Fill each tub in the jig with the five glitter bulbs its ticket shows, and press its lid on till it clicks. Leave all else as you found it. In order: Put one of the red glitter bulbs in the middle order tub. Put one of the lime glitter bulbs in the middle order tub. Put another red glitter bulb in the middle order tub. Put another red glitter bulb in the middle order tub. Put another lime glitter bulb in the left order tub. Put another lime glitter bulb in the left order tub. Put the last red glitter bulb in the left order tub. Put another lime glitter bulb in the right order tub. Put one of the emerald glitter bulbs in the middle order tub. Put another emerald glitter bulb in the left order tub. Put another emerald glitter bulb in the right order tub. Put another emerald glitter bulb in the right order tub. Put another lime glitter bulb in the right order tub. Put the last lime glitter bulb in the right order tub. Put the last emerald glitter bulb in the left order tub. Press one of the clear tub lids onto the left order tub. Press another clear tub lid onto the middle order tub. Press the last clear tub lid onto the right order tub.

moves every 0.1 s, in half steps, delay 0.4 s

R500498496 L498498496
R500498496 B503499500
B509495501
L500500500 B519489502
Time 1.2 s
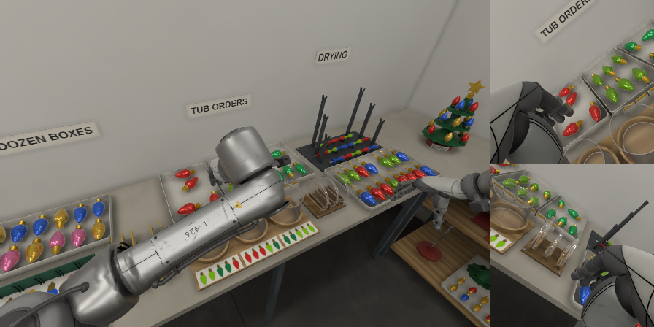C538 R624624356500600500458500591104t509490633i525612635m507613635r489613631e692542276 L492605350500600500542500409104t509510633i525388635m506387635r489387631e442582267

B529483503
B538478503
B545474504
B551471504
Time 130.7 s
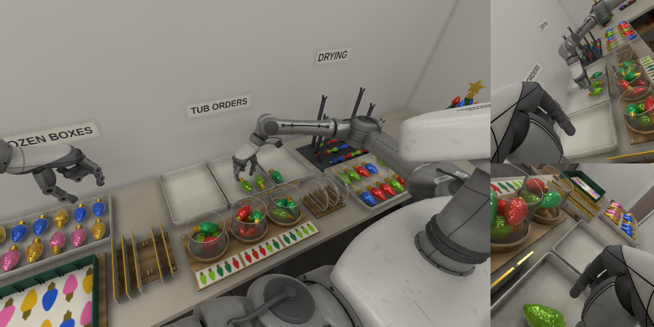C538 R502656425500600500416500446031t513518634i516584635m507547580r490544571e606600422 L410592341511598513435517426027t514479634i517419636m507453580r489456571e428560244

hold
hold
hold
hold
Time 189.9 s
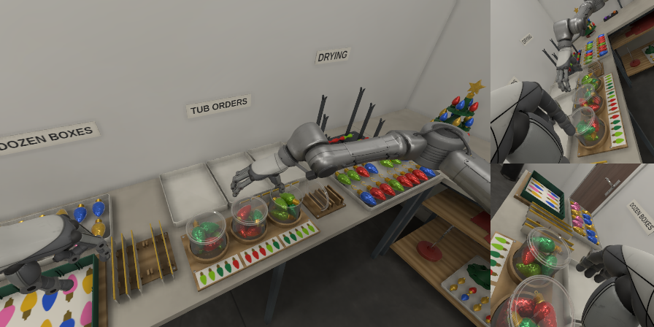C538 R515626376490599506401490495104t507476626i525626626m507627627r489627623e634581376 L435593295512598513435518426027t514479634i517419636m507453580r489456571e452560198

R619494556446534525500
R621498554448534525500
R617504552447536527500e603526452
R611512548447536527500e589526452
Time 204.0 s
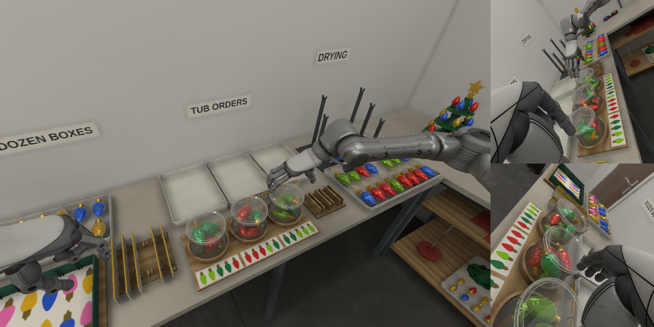C538 R543630388496598518402499480104t507475626i525628625m506628626r488628622e656584376 L435593296512598513435517426027t514479634i517419636m507453580r489456571e452559198

R572472477
R542482485
R520492492
L502498500
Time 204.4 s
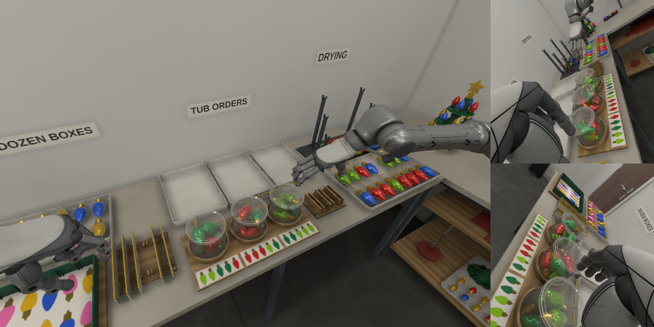C538 R563618381495598519402499480104t507474626i525628625m506628626r488628622e674574371 L435592295512598513435517426027t514479634i517419636m507453580r489456571e452559198

R502500500
hold
hold
hold
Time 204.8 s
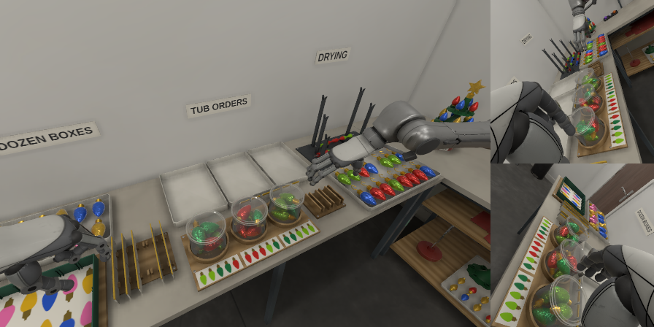C538 R570615379496598518402499480104t507474626i525628625m506628626r488628622e684571366 L435593295512598513435517426027t514479634i517419636m507453580r489456571e452559198

R504500500
hold
hold
hold
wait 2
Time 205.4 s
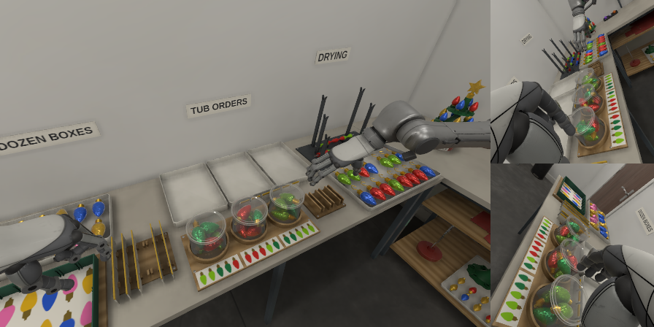C538 R570615379496598518402500480104t507474626i525628625m506628626r488628622e684571366 L435593296511598513435517426027t514479634i517419636m507453580r489456571e452559198

hold
hold
hold
hold
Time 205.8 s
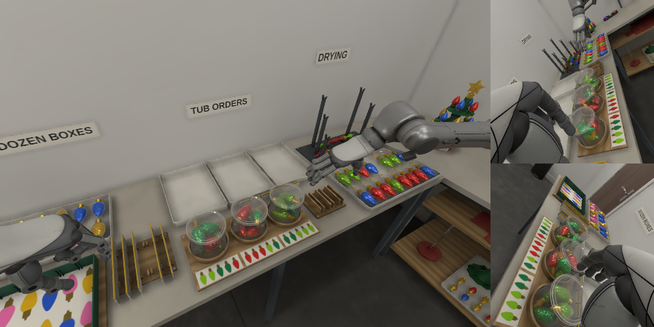C538 R570615379496598518402500480104t507474626i525628625m506628626r488628622e684571366 L435593296511598513435517426027t514479634i517419636m507453580r489456571e452559198

hold
hold
hold
hold
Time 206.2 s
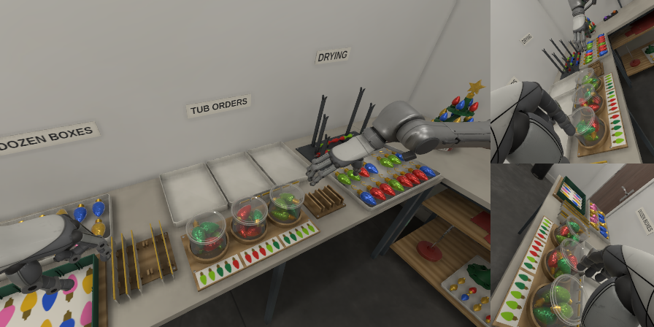C538 R570615379496598518402500480104t507474626i525628625m506628626r488628622e684571366 L435593296511598513435517426027t514479634i517419636m507453580r489456571e452559198

done
